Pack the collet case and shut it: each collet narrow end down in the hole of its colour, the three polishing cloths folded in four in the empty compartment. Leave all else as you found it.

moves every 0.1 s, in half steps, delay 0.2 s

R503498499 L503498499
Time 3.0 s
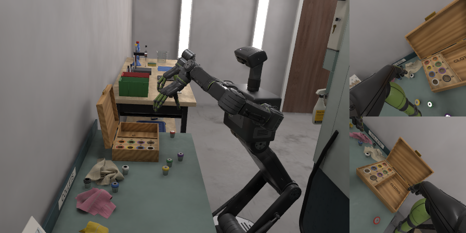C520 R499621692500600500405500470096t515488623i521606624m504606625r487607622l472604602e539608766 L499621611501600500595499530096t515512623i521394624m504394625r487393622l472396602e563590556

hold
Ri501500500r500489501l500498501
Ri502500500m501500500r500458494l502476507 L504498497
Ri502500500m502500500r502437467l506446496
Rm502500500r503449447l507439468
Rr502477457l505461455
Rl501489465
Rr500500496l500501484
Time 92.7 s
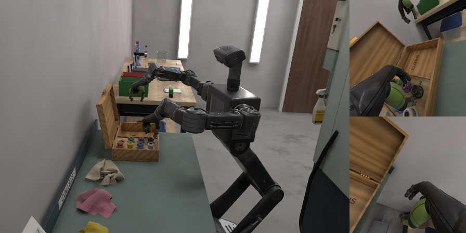C520 R448649726500600500401500513046t515516624i523577626m506577625r490541566l478539559e531620770 L480665637495600504575507434050t515485624i523420625m507420625r490460566l478461559e528609546

L481472451517488493500
L473478445524484490500
L469480444527482487500
L469482444529482488500
L469482444528482490500
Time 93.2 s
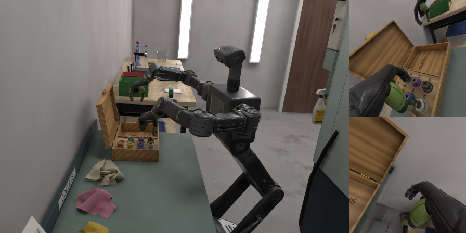C520 R449649726500600500401500513046t515516624i523577626m506577625r490541566l478539559e531620770 L475658625500598519581511443058t515490624i523417626m507417625r490460566l478460559e536612536

L471482444526482489500
L473482445526482489500
L471482444526482489500
L470482445528482490500
L470484445528482490500
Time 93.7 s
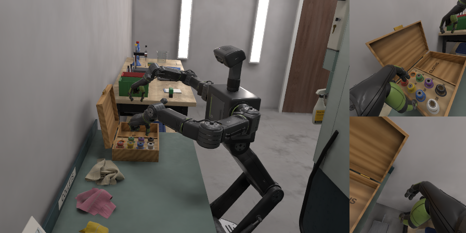C520 R449649726500600500401500513046t515516624i523577626m506577625r490541566l478539559e532620770 L466653611505590544591514461058t515490624i523417626m507417625r490460566l478460559e543619529

L470484445526482489500e508516493
L471482448526482489500e507514495
L470482454528482490500e504514497
L467482457529482488500e499514502
L463482464527482487500e491518509
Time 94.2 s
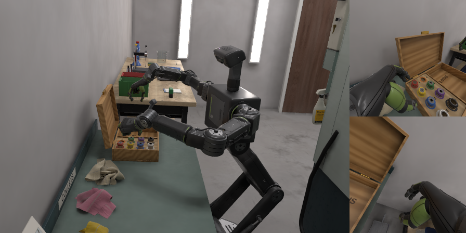C520 R448649726500600500401500513046t515516624i523577626m506577625r490541566l478539559e532620770 L458649599505577564597512479058t515490624i523417626m507417625r490460566l478460559e546624527

L459482471526482489500e484512512
L451480481526482489500e475512521
L444476486526482489500e467506528
L438474496528482490500
L435476503528480490500
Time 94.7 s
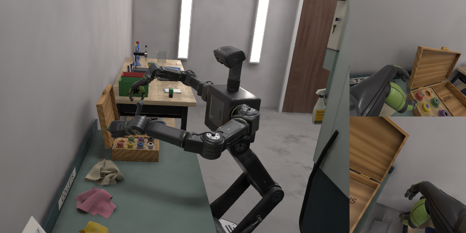C520 R448649726500600500401500513046t515516624i523577626m506577625r490541566l478539559e532620770 L444642591499555583600502500058t515490624i523417626m507417625r490460566l478460559e541627531

L438474510525482491500
L441476511523484492500
L451480510520486493500
L462482507515488494500
L475488505509492496500
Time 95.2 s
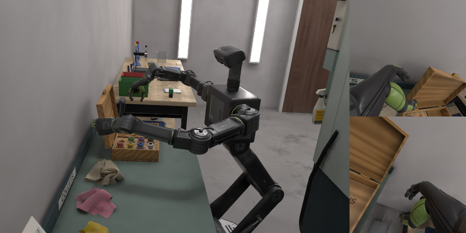C520 R448649726500600500401500513046t515516624i523577626m506577625r490541566l478539559e532620770 L426636593489534593598491515058t515490624i523417626m507417625r490460566l478460559e530628543

L485492503508494498500
L494496499
hold
hold
hold
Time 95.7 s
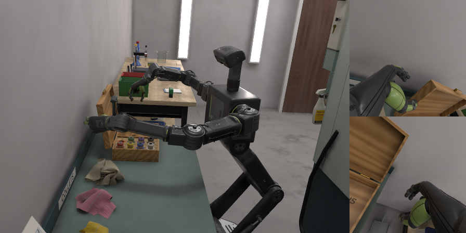C520 R448649726500600500401500513046t515516624i523577626m506577625r490541566l478539559e532620770 L420634595485528595597486519058t515490624i523417626m507417625r490460566l478460559e527627547

L502496513t500494500i500505500m500505500
L502494526
L502494535i500505500m500505500
L501496537t500497500i500501500m500501500
L502496538t501492499i500504499m499504499r500499498l500500499
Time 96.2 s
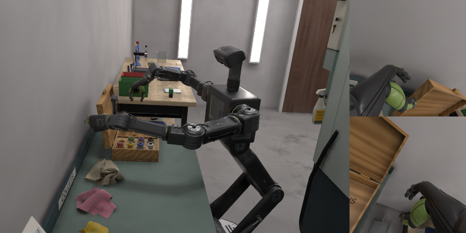C520 R448649726500600500401500513046t515516624i523577626m506577625r490541566l478539559e532620770 L419633599485528595597486519048t515485624i523421626m507422625r490460566l478460559e526627548

L501494537t500498500i500502500m500502500r500499500l501500500
L501494537t500501500i500501500m500500501r500500501
L502494535m500498501r500500501
L503494529i500499500
L503496520
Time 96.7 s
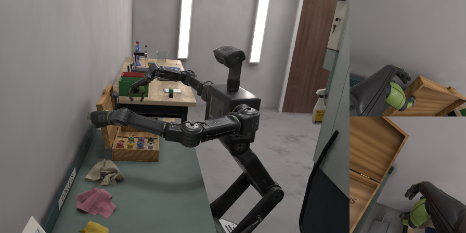C520 R448649726500600500401500513046t515516624i523577626m506577625r490541566l478539559e532620770 L419633610485528595597486519044t515482624i523424625m506423626r490460566l479461559e524626551

L502498508t500501500
hold
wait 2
Lt500495500i500505500m500506500
hold
Lt500495500i500505500m500506500
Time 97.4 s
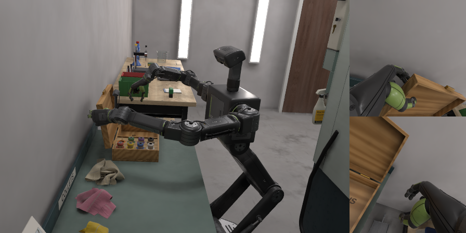C520 R448649726500600500401500513046t515516624i523577626m506577625r490541566l478539559e531620770 L419632613485528595597486519046t515484624i523423625m506423626r490460566l479461559e524625552

Lt500496500i500505500m500506500
Lt500497500i500505500m500506500
Lt500497500i500505500m500506500
Lt500496500i500505500m500506500
Lt500496500i500505500m500506500
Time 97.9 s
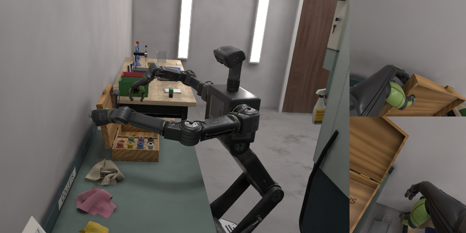C520 R448649726500600500401500513046t515516624i523577626m506577625r490541566l478539559e532620770 L419632613485528595597486519030t515477624i523432625m506433626r490460566l479461559e524625552

Lt500496500i500505500m500501499
Lt500496500i500505500
Lt500499500i500501500m500503499
Lt500496499i500503499m500506499r500500499l500500499
Lr500500497l500500497
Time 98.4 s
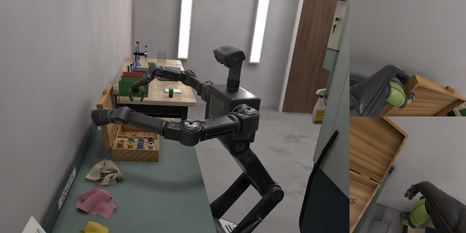C520 R448649726500600500401500513046t515516624i523577626m506577625r490541566l478539559e532620770 L419632613485528595597486519021t515473625i524437626m506436625r490460566l479461559e524625552

Lt500494499i499504499m500506499
Lr500500497
Lr500500497l500500498
Li500503499l500500498
Lr500499498l500499498
hold
L505496498
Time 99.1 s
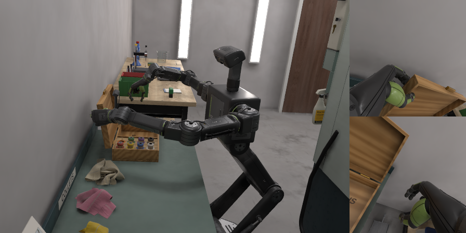C520 R448649726500600500401500513046t515516624i523577626m506577625r490541566l478539559e532620770 L419632613485528595597486520020t515472624i524438625m507438626r490459560l479459554e524625552

Lr499499499l500500499
hold
L504496500
hold
Lt501496499i500502499m500503498
L509496500501502503500t500499500i500501500m500501500
L516494500501502507500t500501500i500499500m500499500
L522494501500502509500t500503500i500497500m500497500
L527492501500504513500t500505500i500495500m500495500
L533492502500506516500i500494500m500492499r500501503l500501502
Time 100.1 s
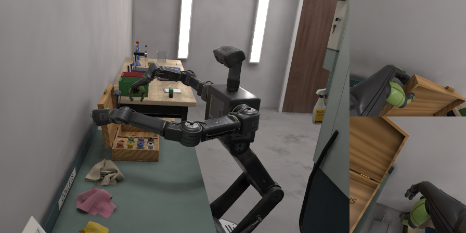C520 R448649726500600500401500513046t515516624i523577626m506577625r490541566l478539559e532620770 L421632613485527595598489519022t515473625i524436626m507436627r490458559l478460553e526626549

L538494500498506520500t500501500i500495500m499494499r500502503l501502503
L543494501498506521500t500499500r500502504l501502503
L546496502498506524500m500501500l501501503
L546498502498506524500i499501499r500500502
L546500502498506524500m500502500r500500502
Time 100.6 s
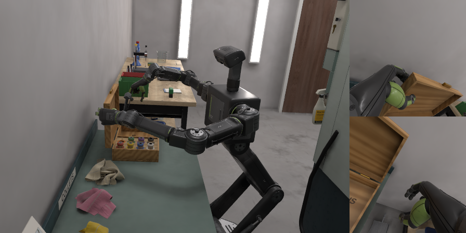C520 R448649726500600500401500513046t515516624i523577626m506577625r490541566l478539559e532620770 L430631613485526595599507514034t515477625i524428626m506428626r490460563l479462556e532633541

L548502503498506524500i499502500m500502500l500500501
L548506503497508526500r500500502l500499501
L546508502496508525500i500502501
L544508503497506523500i501501500l500499501e526564507
L542508502498506521500e525572516
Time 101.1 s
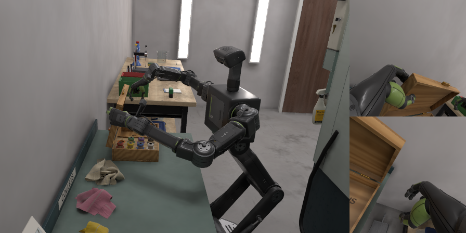C520 R449649726500600500401500513046t515516624i523577626m506577625r490541566l478539559e532620770 L441631614484524596596528509031t515476625i523430625m506430626r490460565l479462559e538643537

L538510505498506521500e521576528
L533508506497506519500e515582544
L524508502498504512500e510580558
L514506496t500499500e505550541
L505500496501500503500e502518517
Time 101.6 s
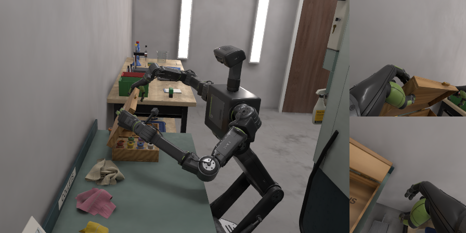C520 R449649726500600500401500513046t515516624i523577626m506577625r490541566l478539559e532620770 L452634616484525596588548502031t515476625i524431625m506431626r490460566l478461560e545666546

hold
hold
L505498498497500501500t500503499i500494500m500494499
L507500499493498501500t500504499
L511500501487498502500t500505499
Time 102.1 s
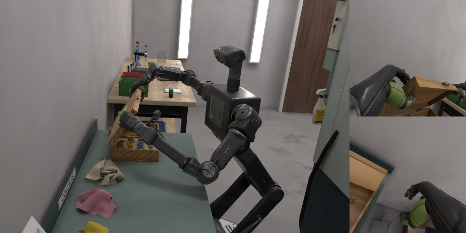C520 R448649726500600500401500513046t515516624i523577626m506577625r490541566l478539559e531620770 L452635615484524596587549502032t515477625i524431625m506431626r490460566l478461560e546668547

L512498499485498503500m500499500
L513498500482496504500
L517500502479496505500
L520502502477496505500
L521504502475496505500
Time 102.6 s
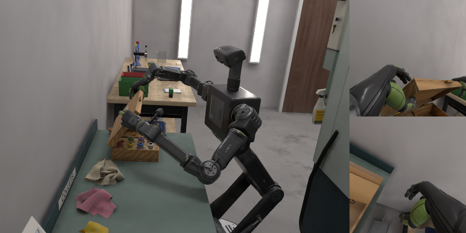C520 R448649726500600500401500513046t515516624i523577626m506577625r490541566l478539559e531620770 L455636616480537591586552498043t515483624i524425625m506425625r490460566l478461560e547664542

L521504502475496505500t500498501
L523506503478496504500
L523506503478494504500t500497501
L522508505475494505500t500497500
L522510505475494505500
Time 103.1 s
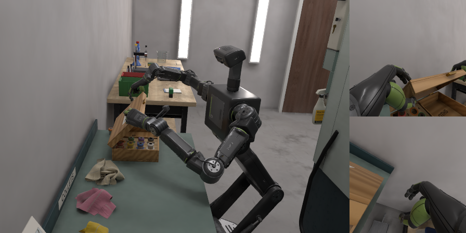C520 R449649726500600500401500513046t515516624i523577626m506577625r490541566l478539559e532620770 L460639616475555579584554489043t515483625i524425625m506425625r490460566l478461560e549658536

L524512506476492503500
L524512506476492503500t501498500
L524512506478492504500
L527520505479498505500
L531528505482504504500
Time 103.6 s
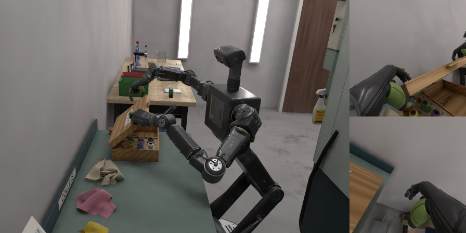C520 R448649726500600500401500513046t515516624i523577626m506577625r490541566l478539559e532620770 L465643617467571562582554482041t514481625i524425625m506425625r490460566l478461560e550657534

L530528507484508505500
L527526505486508504500
L522524505489506503500
L519520506492506502500i500502500
L515516506493504501500t502497499
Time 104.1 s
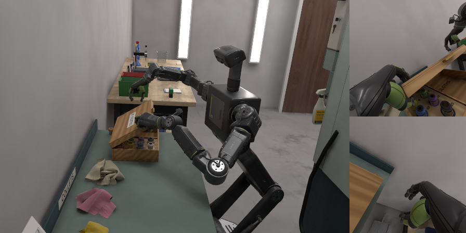C520 R448649726500600500401500513046t515516624i523577626m506577625r490541566l478539559e531620770 L472651618465578553579555471043t514482625i524424625m506424625r490460566l478461560e554658532

L511512506t502494499r500499499
L506506506496502498500t502491499i499503500m500503500r500500497l501500498
hold
Lt503492500r500500497l501500497
Lr500500497
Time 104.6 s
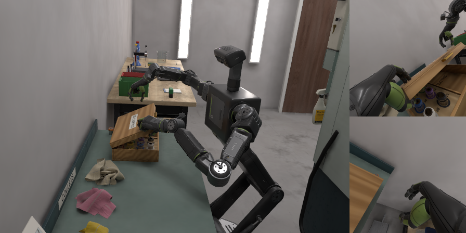C520 R449649726500600500401500513046t515516624i523577626m506577625r490541566l478539559e532620770 L474654618464579550576556467045t513483624i524423626m506423625r490460565l479461558e555658532

R499498497t500499500i500501500m500501500 Lt502495500i500503500m500503500r500500498
R490498490501506498500 Lt501498500i500501500m500501500r500500501l500500501
R476498480505512496500 Lt500501500i500499500m500499500
R463498468506518494500
R453498456507524492500 Lt501499500
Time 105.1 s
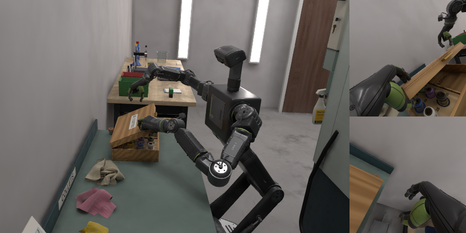C520 R446649724502600501402501518047t515516624i523578626m506578625r490541566l478539559e526619768 L474654618464579550577555467048t512485624i524422626m506422625r490460563l479461557e555658532

R449498452507526490500 Li500501500
R447498451509526491500 Lt504498500m500501500r500500503l500500502
R446496453509526491500 Lt504493500i500503500m500503500r500499501l500500501
R446496453509528491500 Lr500499498l500500498
R447502451509528491500 L504498502r500500497
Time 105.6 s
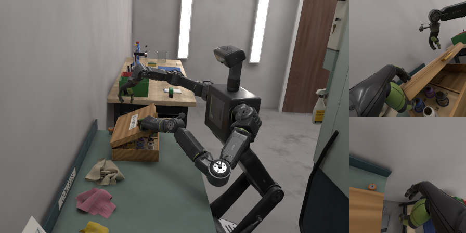C520 R431650712511599507409508541047t515516624i523578626m506578625r490541566l478539559e503617751 L474655618465579550577555467050t512487624i524422626m506422625r490460565l479461559e555658532

R450510450507528490500 Lr500500497
R453522452507524492500 L502496501t502494500i500503499m500503499r500500497l501499498
R459534453507520495500 L502496501t502495500
R467544460506516497500
R473550462504514497500 Lr500499499l500500499
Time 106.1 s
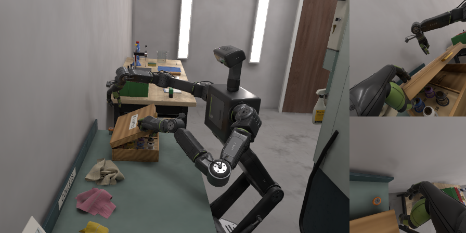C520 R418655698522597510422511562047t515516624i523578626m506578625r490541566l478539559e487616726 L474655618465579550577555467048t512485624i524422625m507422625r490459561l479460555e555658532

R478556465503514495500
R483556468504512497500 L503498499
R493554480503506499500
R503548495
R507536499
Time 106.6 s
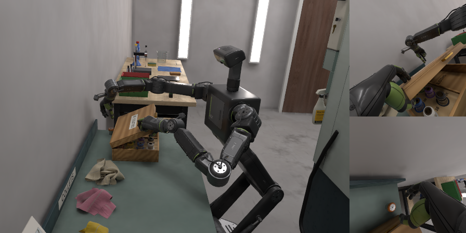C520 R412670690527596511430512571047t515516624i523578626m506578625r490541566l478539559e482621711 L474655618465579550577555467048t513485624i524422625m507422625r490459560l479460554e555658531

R506522501
R504508500 Lt500495500r500499499
hold
hold
hold
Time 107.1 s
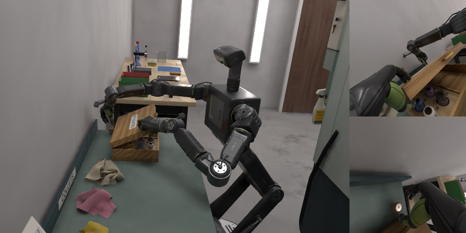C520 R413676690526596510430512570047t515516624i523578626m506578625r490541566l478539559e482624711 L474655618465579550577555467047t512485624i524422625m507422625r490458559l479460554e555658531

Lt501496500
L501498503t501497500r500501500
Lr500501501
Lm500502500
Lt501495500
hold
R502500501 Lr500499499
R505512503
R507524504500502500500
R507528504
R508530502
R508530502
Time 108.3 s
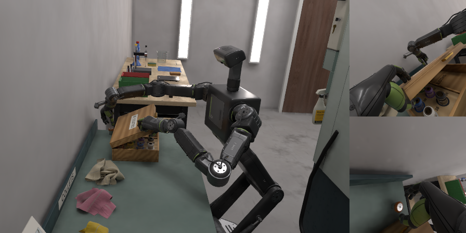C520 R414679690526596510430512571047t515516624i523578626m506578625r490541566l478539559e482626712 L474655618465579550577555467048t512485624i524423625m507422625r490458559l479460554e555658532

R505530503 Lr499500500
R504524502
R504516502
R504508502 Lr500500501
hold
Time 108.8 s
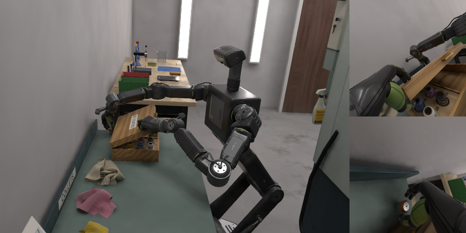C520 R415688690527596510430512571047t515516624i523578626m506578625r490541566l478539559e483630713 L474655618465579550577555467048t512485624i524423625m507422625r490458559l479460554e555658532

hold
Rt500505500i500494500m500495500
hold
Rt500505500i500494500m500495500
Rt500504500i500494500m500495500
Rt500503500i500494500m500495500
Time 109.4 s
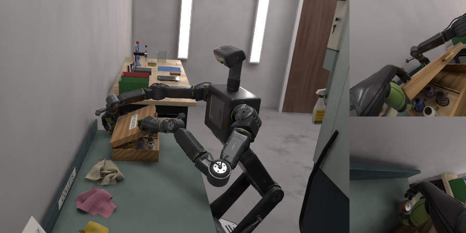C520 R415688690527596510430512571040t515519624i523573626m506574625r490541566l478539559e483630713 L474655618465579550577555467048t512485624i524423625m507422625r490458560l478460554e555658532

Rt500504500i500494500m500495500
Rt500498500i500494500m500495500
Ri500494500m500495500
Ri500499499m500495500
R503498499m500495500
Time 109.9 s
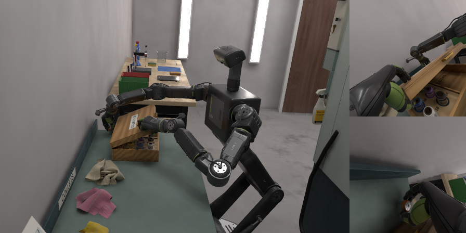C520 R415688690527596510430512571030t515521624i524565626m506566625r490541566l478539559e483630713 L474655618465579550577555467048t512485624i524423625m507422625r490458560l478460554e555658532

Rm500495500
Rt500503500i500499500m500499499
Rt500508499i500496499m500498498r500500499l500500499
Rt500510498m500497498r500500497l501500497
Ri499496499
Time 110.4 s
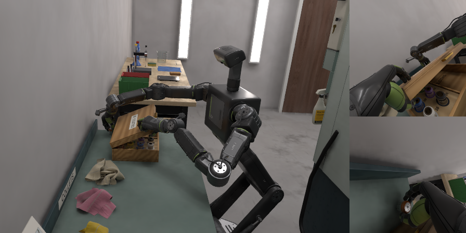C520 R415688690527596510430512571029t515519624i524564625m506562626r490541566l478539559e483630713 L474655618465579550577555467048t512485624i524423625m507422625r490458560l478460554e555658532

Rt501510498i499495499m500495498r500500497l501501497
Rt501511499i499494499m500494498r500500497l501501498
Rl500500498
Rt501512498m500494498r500500497l500500498
Rl500500498
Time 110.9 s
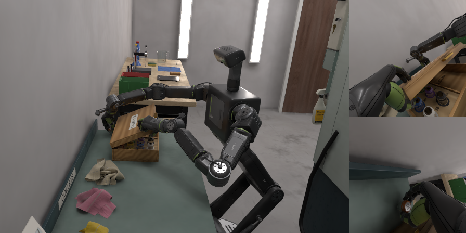C520 R415688690527596510430512571026t515521624i523563625m506562625r490540562l479540556e483630713 L474655618465579550577555467048t512485624i524423625m507422625r490458560l478460554e555658532

Rr500501497l500501498
hold
R501500503
Ri499494498r499501498l500501499
hold
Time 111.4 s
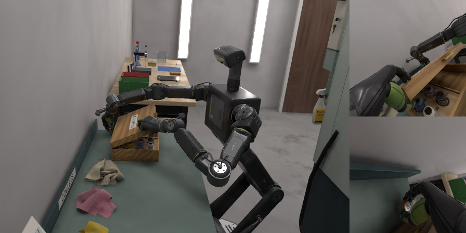C520 R415688690527596510430512571026t515521624i524562625m507562625r491541558l479541552e483630713 L474655618465579550577555467048t512485624i524423625m507422625r490458560l478460554e555658532

hold
R500490500
R498478499
R496462500t501513497r500501499l500500499
R495448502
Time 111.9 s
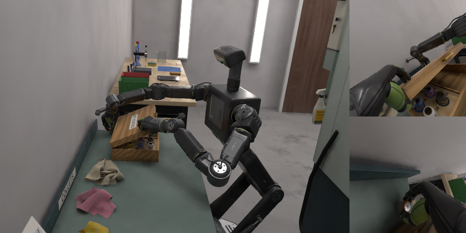C520 R414687690527596510431512571026t515521624i524562625m507562625r490542556l478541551e483629712 L474655618465579550577555467048t512485624i524423625m507422625r490458560l478460554e555658532

R494430506t501514497i499493498m499494497
R494420511t501515497i499492498m499493497r500501500
R495416522t501517496i499491497m499492496
R501422532500496500500m500492497
R513440543500486500500
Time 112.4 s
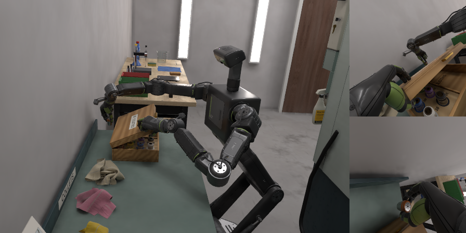C520 R412669693526596510430512571025t515522624i524562625m506562625r490543556l478541551e482620712 L474655618465579550577555467048t512485624i524423625m507422625r490458560l478460554e555658532

R523458549500476500500
R532474554500468500500
R537482554500466500500
R539486558500466500500
R539486558500466500500
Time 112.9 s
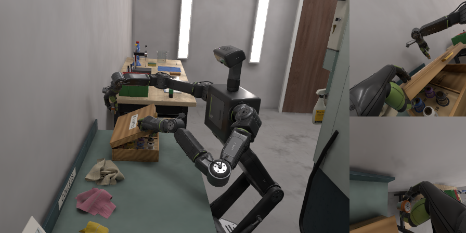C520 R418659706523596516416511553025t515522624i524562625m506561625r490543556l478541551e489617732 L474655618465579550577555467048t511485624i524423625m507422625r490458560l478460554e555658531

R541486554500466500500
R544486549500464500500
R546488541498464499500
R547488535498466499500
R550492525500466500500
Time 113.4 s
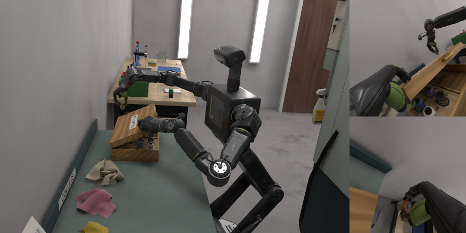C520 R429656720517596523403512522025t515522624i524562625m506561625r490543556l478541551e504618752 L474655618465579550577555467048t511485624i524423625m507422625r490458560l478460554e555658531

R552494517500466500500
R555496512500466500500 Lt503496500m500502499
R557496508500466500500
R557496504500466500500
R555496503500468500500 L502498501t502494500
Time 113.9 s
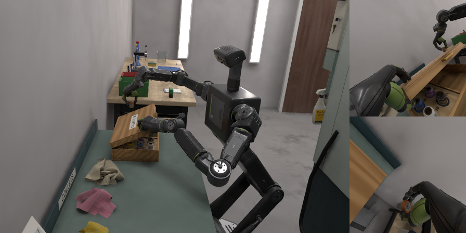C520 R443655725508596527401511490025t515522624i524562625m506561625r490543556l478541551e520619764 L474655618465579550577555467048t512486624i524423625m507423625r490458560l478460554e555658531

R546498502500472500500 Lr500500499
R538498502498478499500
R527498501499484497500
R519496499501490498500
R512496499500496500500
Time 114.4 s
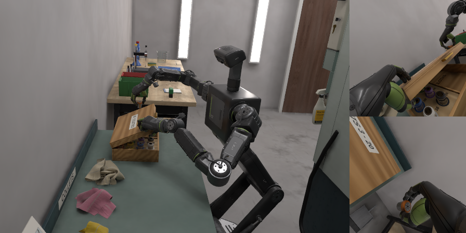C520 R453655726502596528406512467025t515522624i524562625m506561625r490543556l478541551e532620770 L474655618465579550577555467048t512485624i524423625m507423625r490458559l478460554e555658531

hold
hold
hold
L497492501504500497500
L492484498506502497500
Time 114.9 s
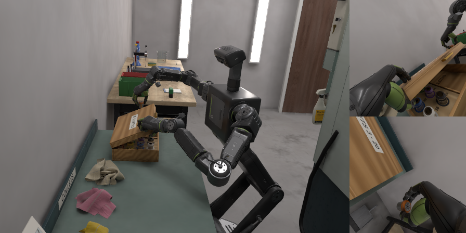C520 R455655726501596528407512465025t515522624i524562625m506561625r490543556l478541551e533620770 L474655618465579550577555467048t512485624i524423625m507423625r490458559l478460554e555658531

L488478498509502496500
L484474496513502493500
L478468495515502492500
L474464493518502492500t503496499
L470464493521502491500t502495499i500502500m500502500
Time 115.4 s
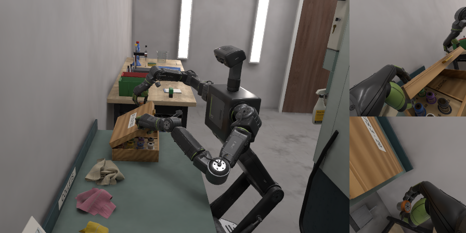C520 R454655726501596528407512465025t515522624i524562625m506561625r490543556l478541551e533620770 L470649618471576558579553471044t513483624i524425625m507424624r490458559l478460554e552655532

L466464491522500489500t502495500
L466466491523498487500t500501501i500499501m500499501r500501504l500500504
L465468490523496487500t500502501
L464470492523496487500r500500504
L464474492522496489500r500500502l500500502
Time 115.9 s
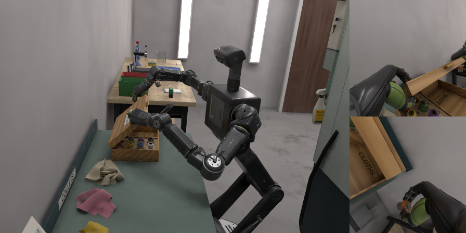C520 R455655726501596528407512465025t515522624i524562625m506561625r490543556l478541551e533620770 L461640617478565573585549482043t515483624i524424626m507424625r490459562l478460557e547653534

L465478493521494491500r500500502
L470482493519492490500
L485490494t500498500
L497496496r500501501l501501501
R504496497 L503498499500500500500t500497500
